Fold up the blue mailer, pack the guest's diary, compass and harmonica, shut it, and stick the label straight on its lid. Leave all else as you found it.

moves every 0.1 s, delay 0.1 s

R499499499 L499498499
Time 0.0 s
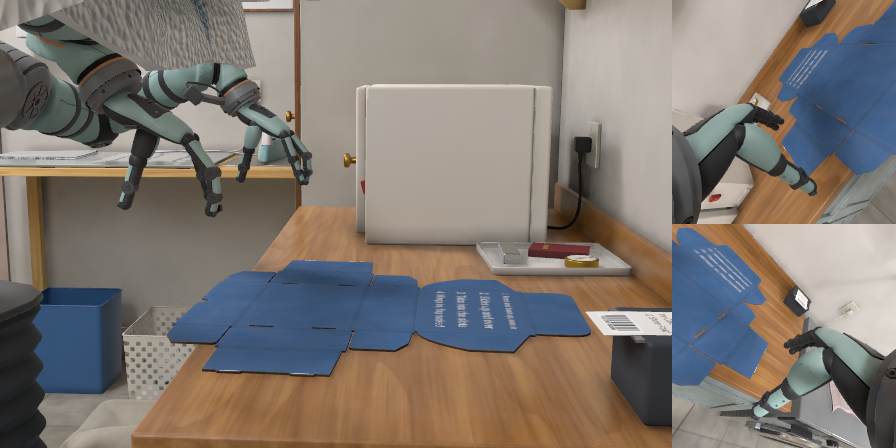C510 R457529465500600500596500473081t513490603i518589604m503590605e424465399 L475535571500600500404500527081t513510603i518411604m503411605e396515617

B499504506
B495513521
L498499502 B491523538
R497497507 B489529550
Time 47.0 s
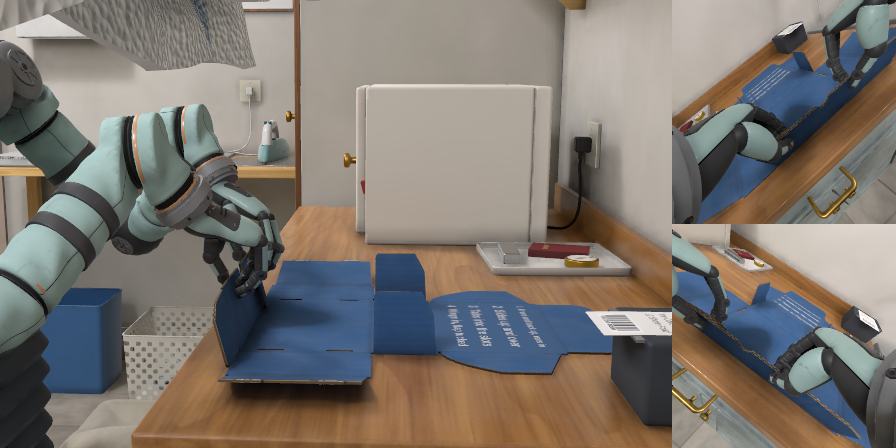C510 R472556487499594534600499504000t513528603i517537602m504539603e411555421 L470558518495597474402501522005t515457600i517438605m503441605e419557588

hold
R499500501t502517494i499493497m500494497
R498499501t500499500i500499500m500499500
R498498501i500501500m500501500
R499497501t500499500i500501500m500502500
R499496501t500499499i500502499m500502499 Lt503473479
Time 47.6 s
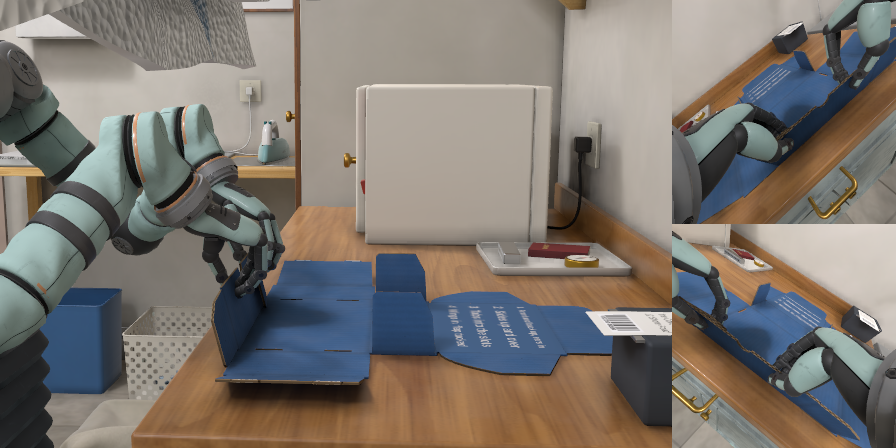C510 R472556487499594534600499504000t513526603i518538603m504539604e411555421 L470558518495597474402501522005t515456600i517438605m503441605e419557588

R499494500t500498499i500502499m500503499
R499486497500499500500t500492501i500512501m500511501
R499479493500498500500t500488501i499522501m500517501
R498477485499493501500t500484501i500524502m500518501
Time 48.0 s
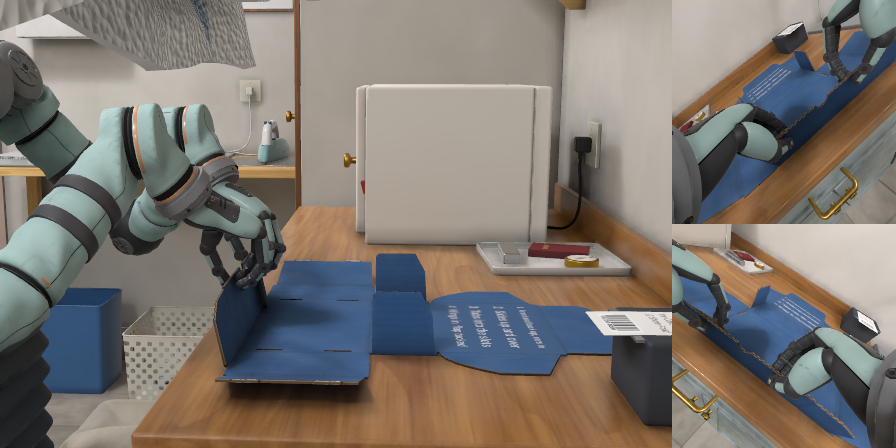C510 R472553486499594534600500505008t513523603i518544603m504544604e413554420 L471558518495597474402501522004t515455600i517437605m503440605e419557588

R495479477497488503500t500487501i500518502m500519501
R493487473496486504500t500493501
R492495473496485504500t500499500i500504500e495490480
R492497474496484504500t500501500e494493482
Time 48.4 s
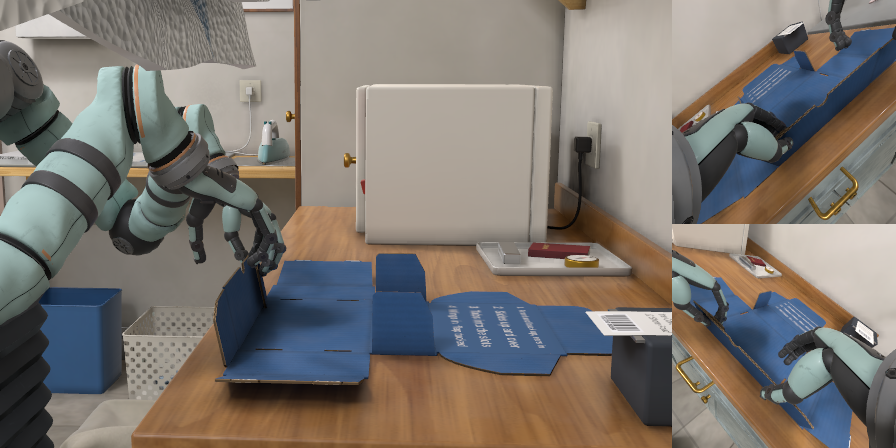C510 R469545477490595530598504521047t513508604i518568606m504567605e415547412 L471558518495597474402501522004t515455600i517437605m503440605e419557588

R492498475496484504500e494491482
R492498475496484504500e494489483
R491498475496484504500e494489484
R487502478496484504500e493492485
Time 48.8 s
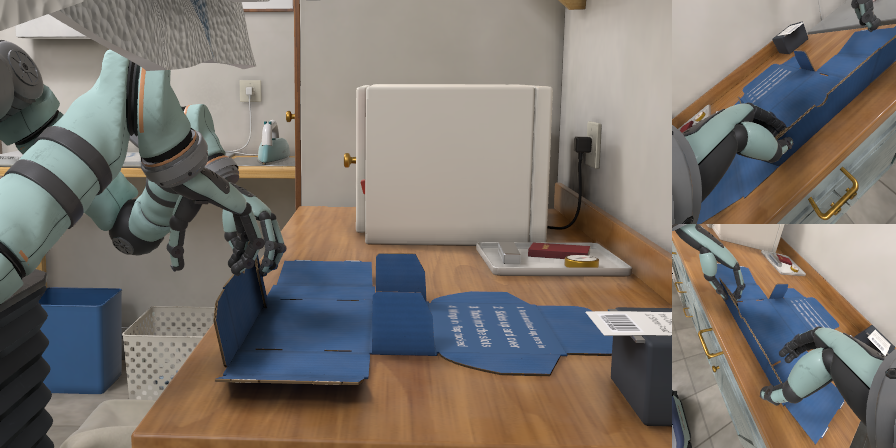C510 R465544465479596520589511544048t513509604i518570605m504569605e412543404 L471558518495597474402501522004t515455600i517437605m503440605e419557588

R484506483497486503500e491497488
R483515492498491501500e485510496 Lt503473478
R484522501500496499500
R490524502502500497500
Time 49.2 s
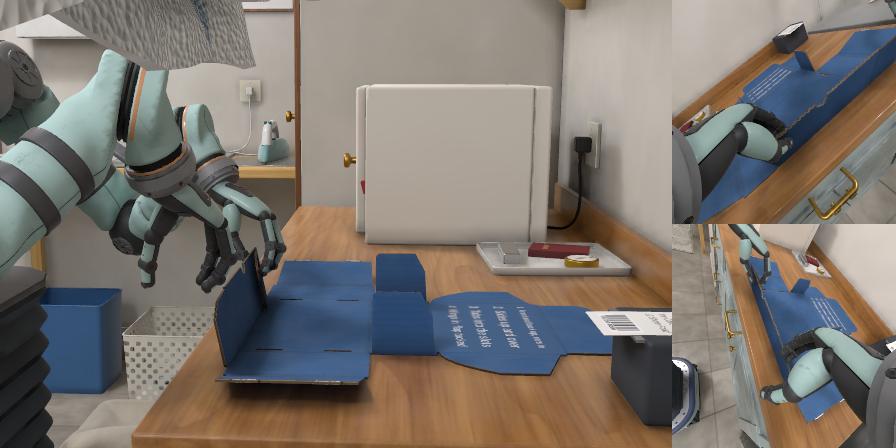C510 R459548458472595511578516560048t513509604i518570605m504569605e406543399 L471558518495597474402501522004t515455599i517437605m503440605e419557588

R497522500503502496500
R500513499
hold
Rm499501500
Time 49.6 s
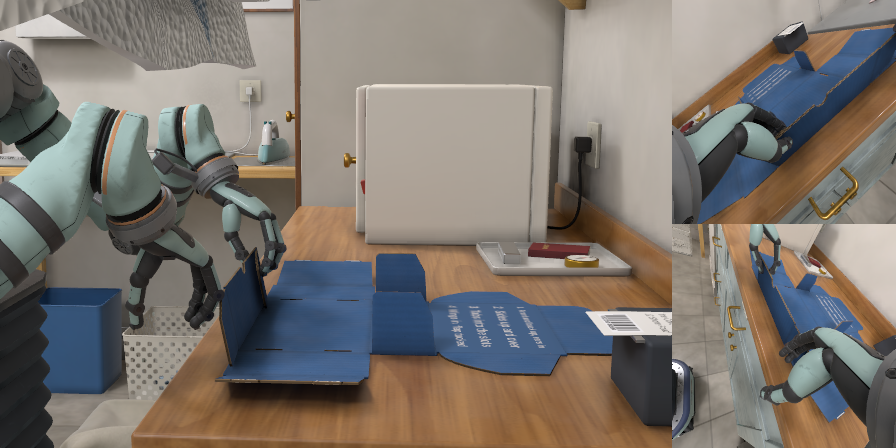C510 R456557458477596514579510560048t513509604i518570605m504569605e398552402 L471558518496597475402501521004t515455599i517437605m503439605e419557588

hold
R501499500500501500500
R509501497501507498500m499501500e499507507
R517502494502512497500e498510511
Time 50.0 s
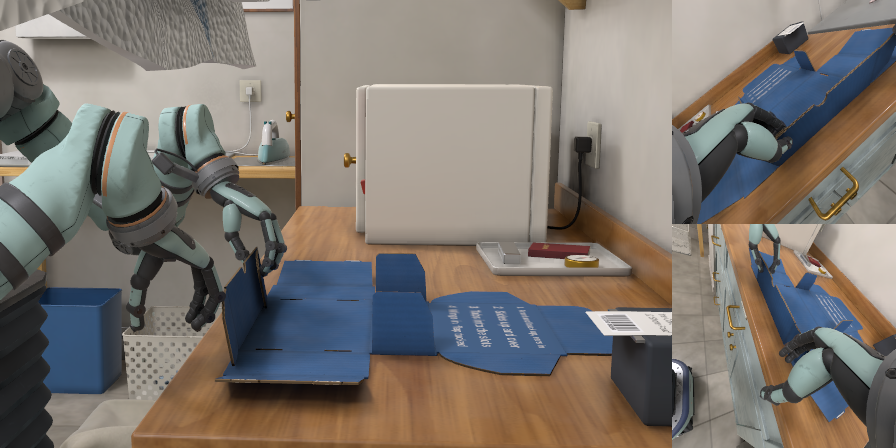C510 R457557458477596514580510559048t513509604i518570605m504570605e398552402 L471558518496597475402501521004t515454599i517436605m503439605e419557588

R522500497502514497500e503508513
R524499504502514497500
R523498511502515496500
R520497517501515496500m500502500
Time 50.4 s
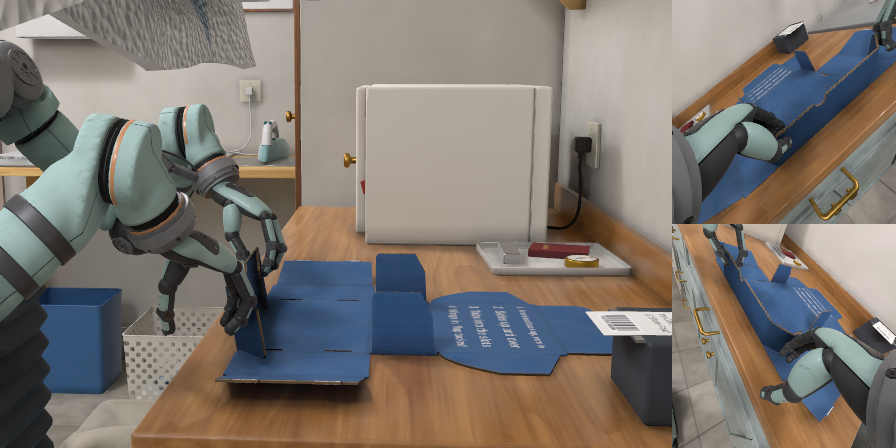C510 R466558457485596522590505543048t513509604i518570605m503570605e399555408 L471558518496597475402501521004t515454599i517436605m503439605e419557588

R515498522500515497500i500501500
R511498525500514498500m501500500e511507523
R506498526500512498500
R501498527500510499500
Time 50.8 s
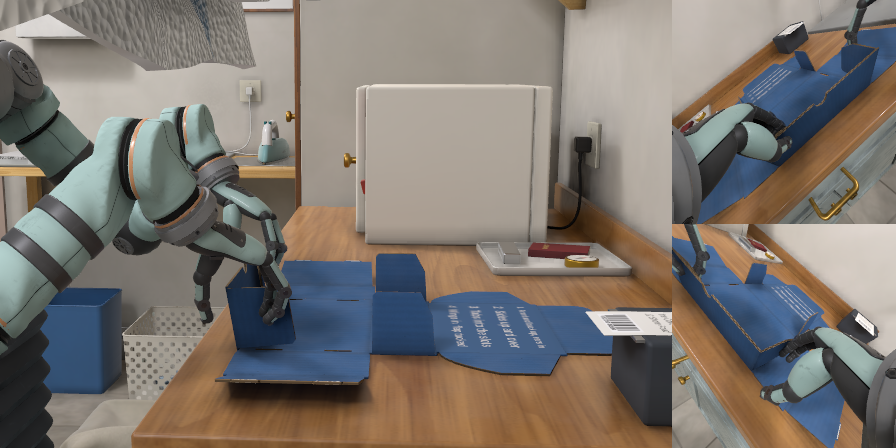C510 R474558466494597525598501521049t513509604i518569605m503571605e404558416 L471558518496597475402501521004t515454599i517436605m503439605e419557588

R494498527501506500500i500502500
R488498525
R484499520
R483499516 Lm501516494
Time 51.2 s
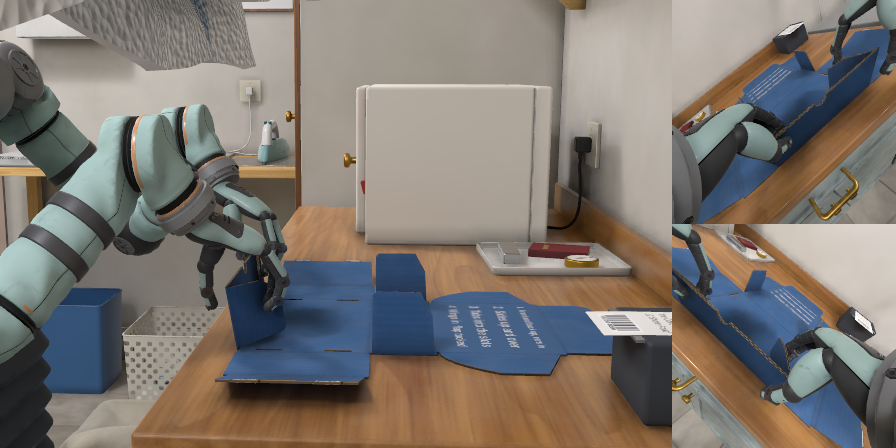C510 R472558478497597526599500511050t513509604i517571605m504571605e406560424 L471558518496597474402501521004t515454599i517436605m503439605e419557588

R488499508i501500501
Ri501499501
R499499500
hold
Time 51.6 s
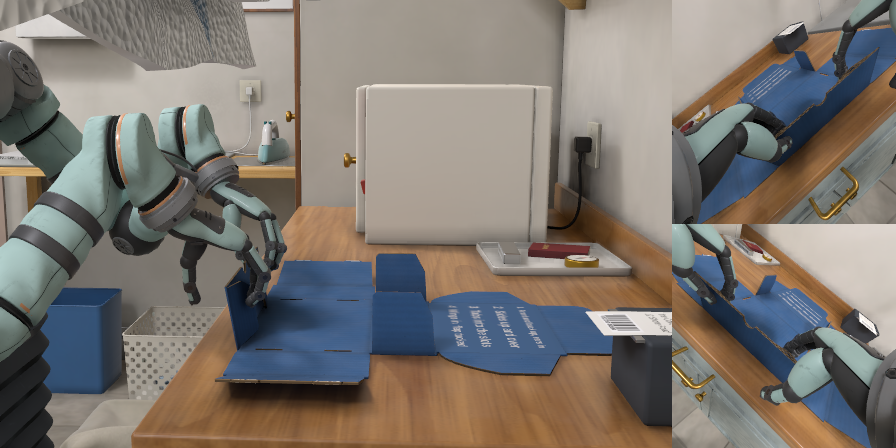C510 R468558482497597526599500511050t513509604i518572606m504571605e405561426 L471558518496597474402501522004t515454599i517436605m503439605e419557588

Ri500498500
hold
hold
Ri500498499
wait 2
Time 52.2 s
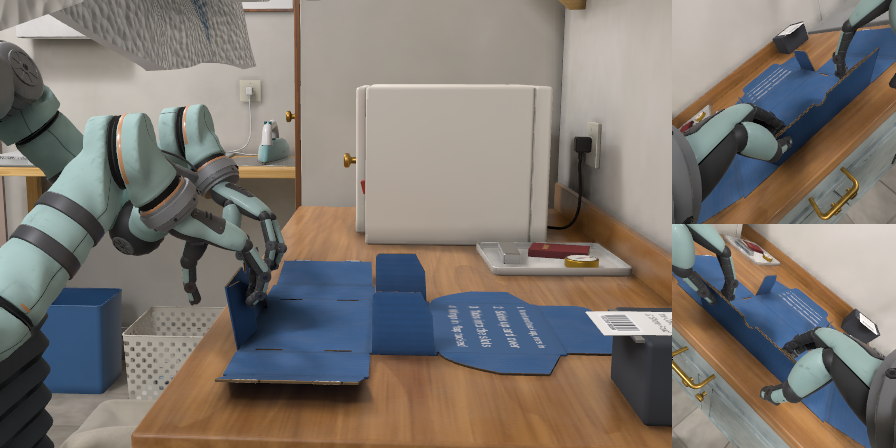C510 R468558482497596526599500511050t513509604i518571606m504571605e405561426 L471558518496597474402501521004t515454599i517436605m503439605e419557588

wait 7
Ri499499501
hold
hold
hold
hold
hold
Ri501498499
hold
hold
hold
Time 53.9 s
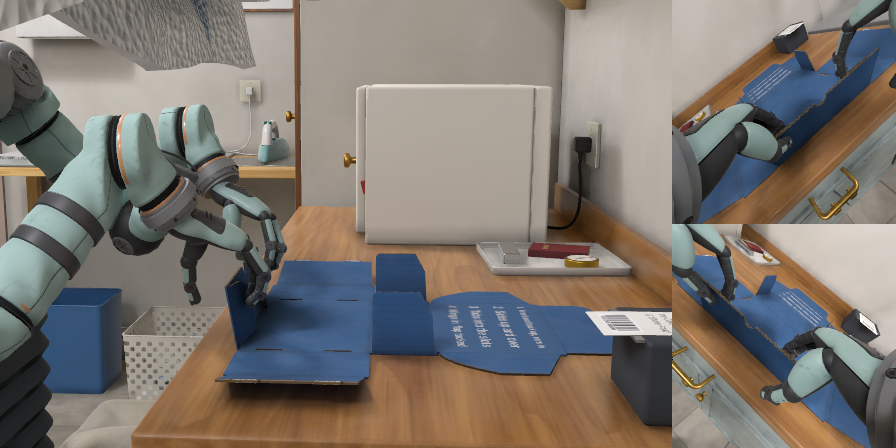C510 R468558482497596526599500511049t513509604i518569605m504571605e405561426 L471558518496597474402501521004t515454599i517436605m503439605e419557588

Ri500499500
Ri499500500
hold
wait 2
Ri501500500
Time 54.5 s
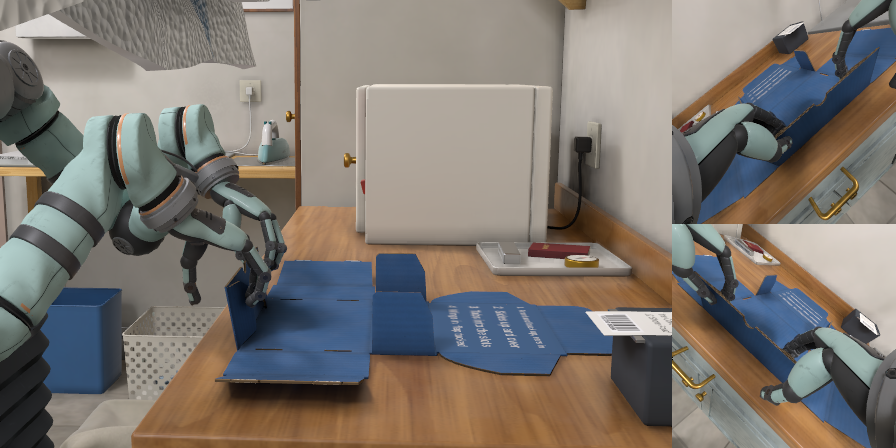C510 R468558482497596526599500511049t513509604i518570605m504571605e405561426 L471558518496597474402501521004t515454599i517436605m503439605e419557588

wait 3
Ri500499501
hold
R500498500
R504491500
R508483500
R510476501499499500500e520488506
R511472502499497499500i500500499
